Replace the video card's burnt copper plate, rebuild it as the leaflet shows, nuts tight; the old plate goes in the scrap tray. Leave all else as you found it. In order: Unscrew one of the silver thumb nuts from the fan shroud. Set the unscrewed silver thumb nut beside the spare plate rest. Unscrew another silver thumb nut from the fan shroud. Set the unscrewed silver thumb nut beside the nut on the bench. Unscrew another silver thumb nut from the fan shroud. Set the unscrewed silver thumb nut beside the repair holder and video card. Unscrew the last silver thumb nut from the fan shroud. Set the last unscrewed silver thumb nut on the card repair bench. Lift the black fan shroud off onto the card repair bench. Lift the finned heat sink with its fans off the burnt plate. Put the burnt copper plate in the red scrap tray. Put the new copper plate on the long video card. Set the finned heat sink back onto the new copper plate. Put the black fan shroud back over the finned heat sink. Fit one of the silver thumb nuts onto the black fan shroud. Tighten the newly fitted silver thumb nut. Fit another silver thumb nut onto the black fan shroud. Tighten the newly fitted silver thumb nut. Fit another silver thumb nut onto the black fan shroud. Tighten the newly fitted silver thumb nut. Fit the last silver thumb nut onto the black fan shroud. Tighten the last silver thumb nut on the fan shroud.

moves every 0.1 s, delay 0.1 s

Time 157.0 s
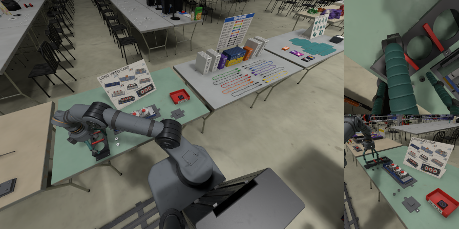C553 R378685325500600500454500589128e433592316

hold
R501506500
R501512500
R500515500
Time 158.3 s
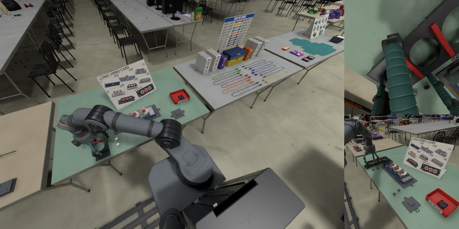C553 R378693325500600500454500589128e432597316

hold
hold
hold
hold
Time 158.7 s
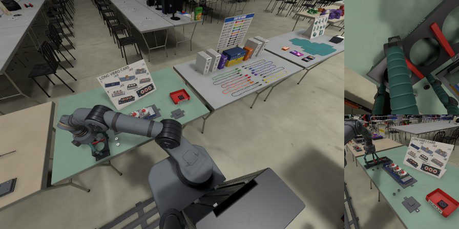C553 R378693325500600500454500589119e432597316

hold
R500500500
R500494500
R500486500
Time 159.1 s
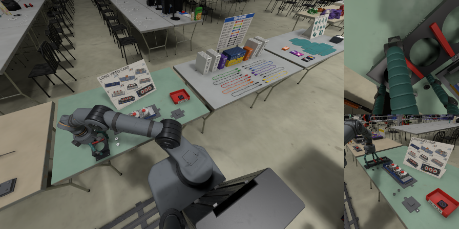C553 R378693325500600500454500589119e432597316

R501477502500503500500
R503471504500508500500
R506469510500513500500e511484507
R510472515500516500500e513484510
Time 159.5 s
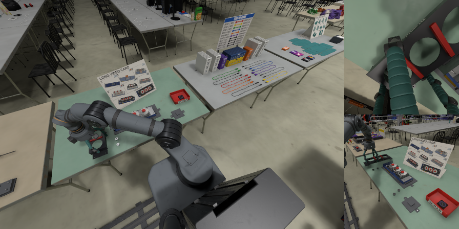C553 R379683326500600500462500592119e434591317

R514479520500518500500
R516485522500519499500
R516491522500518499500
R516495523500518500500
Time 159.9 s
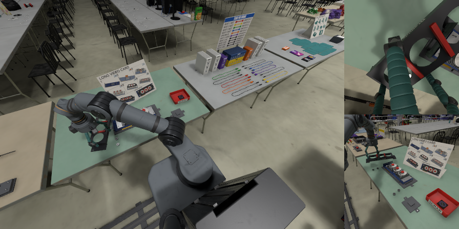C553 R385674335500600500488500599119e440584322

R516497522500518500500
R515498522500517500500
R514499521500517499500
R515499521501518499500
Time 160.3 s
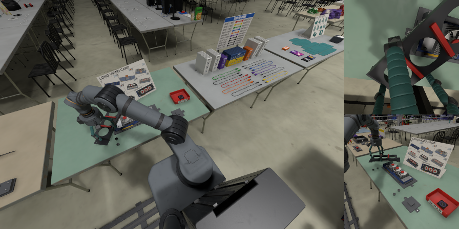C553 R392673345500600500515501599119e445581328

R515499521501518500500
R515500521501518500500
R515500521500518500500
R514500521500517500500
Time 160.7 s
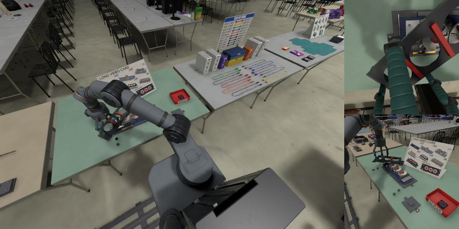C553 R398673353500600500542500591119e449579334

R515499522500517500500
R516499522500518500500
R517500524500518500500
R517500524501518499500
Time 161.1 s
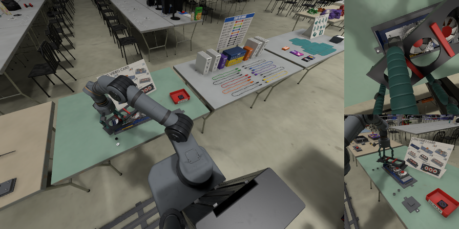C553 R405673363500600500565501576119e454578339

R518500526501518499500
R518500526500517500500
R518504525500516500500
R516508522500513500500
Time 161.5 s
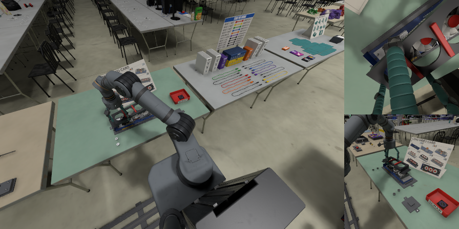C553 R413673375500600500583500556119e459578346

R509511513501508500500
R504511506501504500500
R500507500
hold
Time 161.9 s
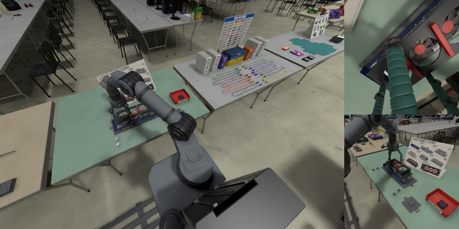C553 R417678379500600500588500547119e462580350

hold
R500499500500501500500
hold
hold
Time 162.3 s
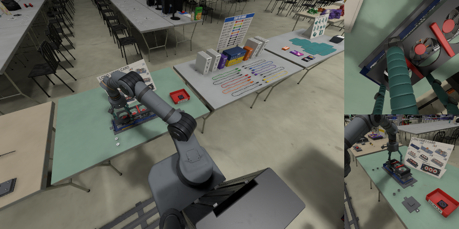C553 R416678379500600500589500546119e462580350

R500503500
R499506500
R499508500
R500508500
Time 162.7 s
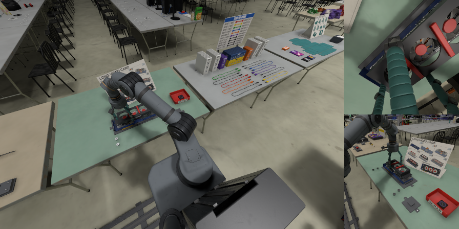C553 R416680379500600500589500546119e461581350

R501508499
R500508500
R500505501
R500502501
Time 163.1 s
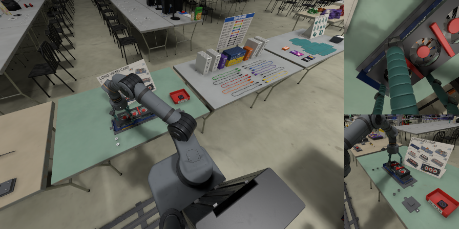C553 R416683379500600500589500546119e461583350

R500501499
R500502499500501500500e502504500
R500503500
R500505500
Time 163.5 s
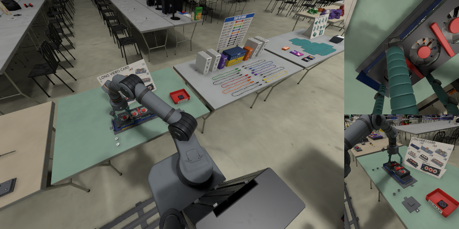C553 R416684379500600500589500545119e461584350

R500506500500500500500
R500506500
R500504500
hold
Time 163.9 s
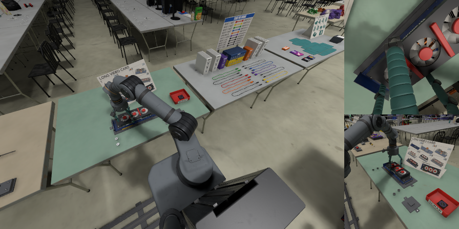C553 R416687379500600500589500545119e460586351

hold
R500501500500500500510
hold
hold
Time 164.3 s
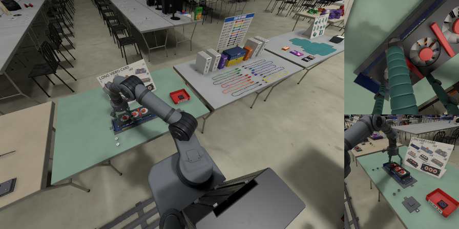C553 R416687379500600500589500545121e460586351

hold
R500496500
R500488500
R500481500
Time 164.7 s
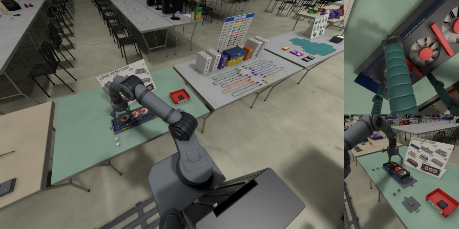C553 R416686379500600500589500545128e461586351

R500477500
R500481500
R500491500
hold
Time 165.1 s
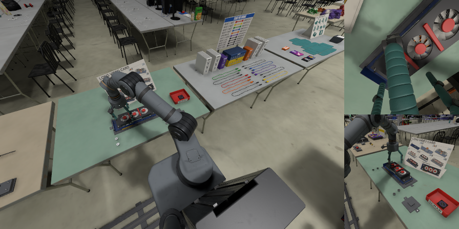C553 R416677379499600500589501545128e462581350

hold
hold
R500494495500499500460
R499489488500499500460
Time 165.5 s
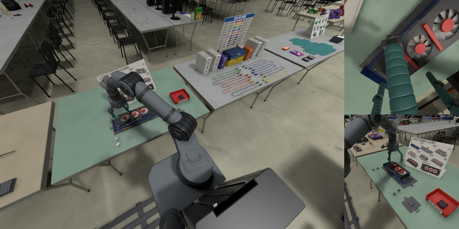C553 R416677379500600500589500545128e462581350

R497490477500499500460
R494494466500498499460
R493498455500496499460
R492499449500495500460
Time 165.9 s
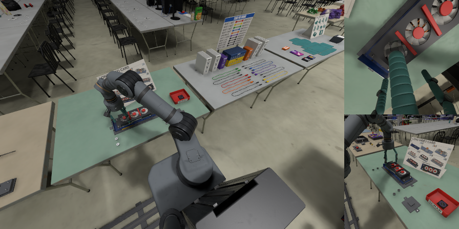C553 R414674367500600500588500548102e462576344

R492499447499495500460
R492500448499494500460
R492502448500494499460
R493503449500495499460
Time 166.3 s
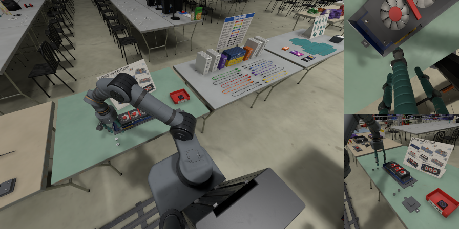C553 R411674345500600500583500555066e460571332

R494510457499496500466
R496518469499497500500
R498520485e494514494
R499517495499499500500
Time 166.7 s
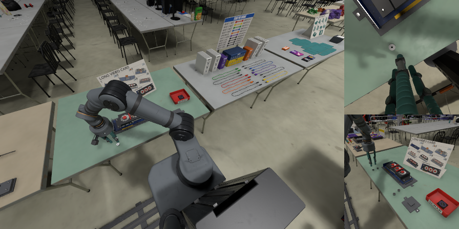C553 R408679328500600500580499560030e456571322

R500509500
R500503500
hold
hold
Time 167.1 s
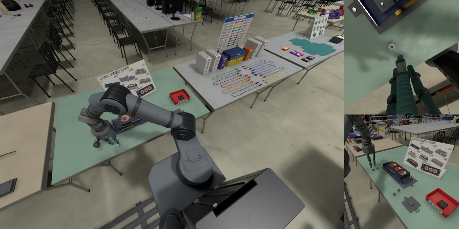C553 R408683328500600500580500560028e456576322

R500505501
R500511500
R500516499
R500518500
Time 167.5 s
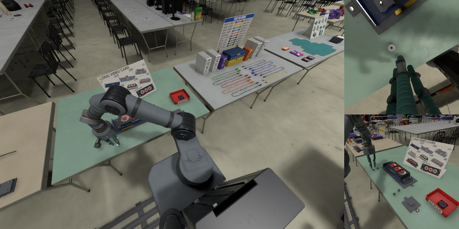C553 R408687328500600500580500560028e455577322

R500516500
R500513500
R500510500
R500507500
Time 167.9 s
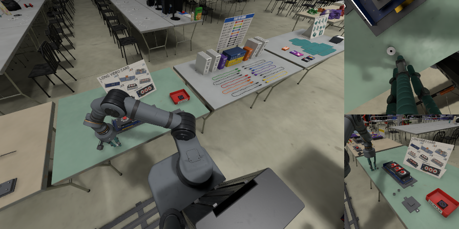C553 R408693327500600500580500560028e453581322

R500504500
hold
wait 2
R500500500500500500484
hold
